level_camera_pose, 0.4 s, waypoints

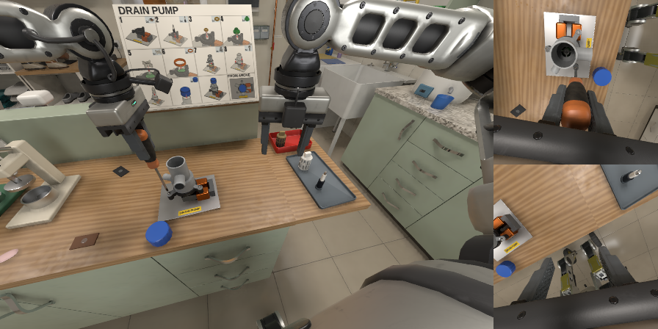R 77 221 279, 0 100 0, 100 0 -7, 66. L -231 237 296, 2 100 0, 11 0 -99, 29. Base. Head -20 44. Camera 473, 0 69 72, 100 0 0
R519555320500600500600500493066 L442559324502600500511500401029 B500500500 E500500

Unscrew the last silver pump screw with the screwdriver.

L442560324501600499426500433000 E501500
